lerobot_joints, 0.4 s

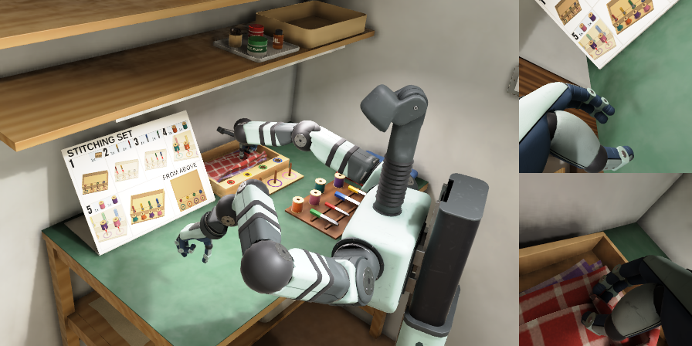R joints 110 6 0 43 55 -34 43, 651 -436 27, 20 -8 -98, -2 -100 8, 20, tips 13 22 104, 20 55 105, 6 53 105, -8 34 56. L joints 154 54 54 130 70 -4 -18, 438 241 130, 0 0 -100, -100 -1 0, 40, tips 12 -14 104, 20 -66 105, 6 -66 105, -8 -34 56. Torso joints 564. Base. Camera -89 1102 976, 34 -79 -51, -89 -44 7
{"right_j1.pos": 110.1, "right_j2.pos": 6.4, "right_j3.pos": 0.4, "right_j4.pos": 43.0, "right_j5.pos": 54.6, "right_j6.pos": -34.3, "right_j7.pos": 43.2, "right_grip.pos": 25, "right_thumb_x.pos": 12.6, "right_thumb_y.pos": 21.9, "right_thumb_z.pos": 104.3, "right_index_x.pos": 19.9, "right_index_y.pos": 55.4, "right_index_z.pos": 104.9, "right_middle_x.pos": 5.8, "right_middle_y.pos": 53.3, "right_middle_z.pos": 105.1, "right_ring_x.pos": -8.4, "right_ring_y.pos": 33.9, "right_ring_z.pos": 55.8, "left_j1.pos": 154.2, "left_j2.pos": 54.2, "left_j3.pos": 54.5, "left_j4.pos": 130.2, "left_j5.pos": 70.4, "left_j6.pos": -3.5, "left_j7.pos": -17.9, "left_grip.pos": 49, "left_thumb_x.pos": 12.1, "left_thumb_y.pos": -13.7, "left_thumb_z.pos": 104.3, "left_index_x.pos": 20.0, "left_index_y.pos": -65.8, "left_index_z.pos": 105.0, "left_middle_x.pos": 5.5, "left_middle_y.pos": -65.8, "left_middle_z.pos": 105.1, "left_ring_x.pos": -8.2, "left_ring_y.pos": -34.2, "left_ring_z.pos": 55.8, "t1.pos": 563.9, "forward.pos": 0.0, "left.pos": 0.0, "turn_left.pos": 0.0}

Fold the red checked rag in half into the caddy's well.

{"right_j1.pos": 110.0, "right_j2.pos": 6.4, "right_j3.pos": 0.3, "right_j4.pos": 42.9, "right_j5.pos": 54.6, "right_j6.pos": -34.3, "right_j7.pos": 43.2, "right_grip.pos": 10, "right_thumb_x.pos": 12.7, "right_thumb_y.pos": 27.9, "right_thumb_z.pos": 104.4, "right_index_x.pos": 20.0, "right_index_y.pos": 49.1, "right_index_z.pos": 105.0, "right_middle_x.pos": 5.8, "right_middle_y.pos": 45.3, "right_middle_z.pos": 105.2, "right_ring_x.pos": -8.4, "right_ring_y.pos": 33.4, "right_ring_z.pos": 56.0, "left_j1.pos": 154.2, "left_j2.pos": 54.2, "left_j3.pos": 54.5, "left_j4.pos": 130.2, "left_j5.pos": 70.4, "left_j6.pos": -3.5, "left_j7.pos": -17.9, "left_grip.pos": 49, "left_thumb_x.pos": 12.2, "left_thumb_y.pos": -13.4, "left_thumb_z.pos": 104.3, "left_index_x.pos": 19.9, "left_index_y.pos": -65.8, "left_index_z.pos": 105.0, "left_middle_x.pos": 5.5, "left_middle_y.pos": -65.8, "left_middle_z.pos": 105.0, "left_ring_x.pos": -8.2, "left_ring_y.pos": -34.2, "left_ring_z.pos": 55.9, "t1.pos": 563.9, "forward.pos": -0.2, "left.pos": 0.2, "turn_left.pos": 0.0}
